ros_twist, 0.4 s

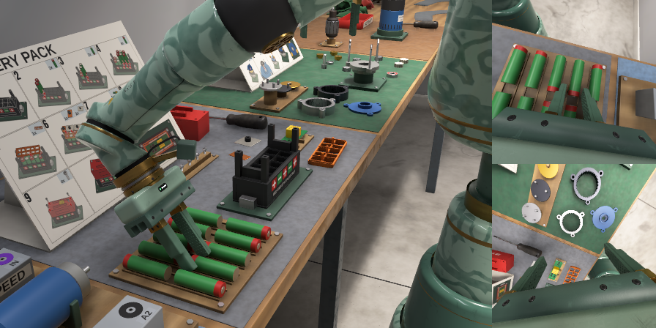R 465 -241 204, 0 0 -100, -71 -71 0, 110. L 334 448 21, -59 -8 -80, -13 99 0, 29. Base. Camera -82 947 467, 50 -76 -42, -84 -55 0

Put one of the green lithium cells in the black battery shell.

right_twist: {linear: {x: 0.000, y: 0.000, z: 0.000}, angular: {x: 0.00, y: 0.00, z: 0.00}}
right_gripper: {position: 0.110}
left_twist: {linear: {x: 0.001, y: 0.000, z: 0.001}, angular: {x: 0.00, y: 0.00, z: 0.00}}
left_gripper: {position: 0.012}
cmd_vel: {linear: {x: 0.000, y: 0.000}, angular: {z: 0.000}}
